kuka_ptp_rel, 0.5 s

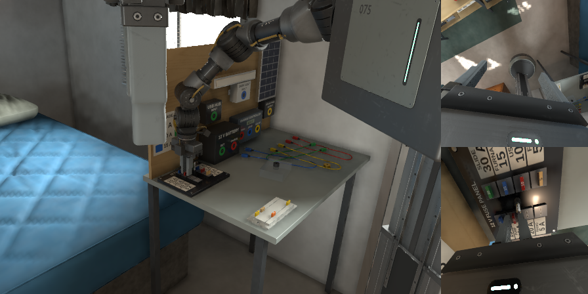R joints 56 66 -108 67 -39 4 59, 361 -633 841, 0 0 -100, -59 81 0, 16. L joints 137 23 -133 84 -74 44 141, 564 290 1371, 0 0 -100, 0 -100 0, 110. Torso joints 927. Base. Camera 581 582 1453, -25 -89 -38, -97 25 5

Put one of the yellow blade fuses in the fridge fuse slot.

R: PTP_REL {A1 4.93, A2 7.65, A3 -1.46, A4 19.64, A5 -2.96, A6 -10.02, A7 6.55}
L: PTP_REL {A1 0.15, A2 0.06, A3 -0.01, A4 0.06, A5 -0.07, A6 0.07, A7 -0.06}
SET_torso({t1 -0.9})
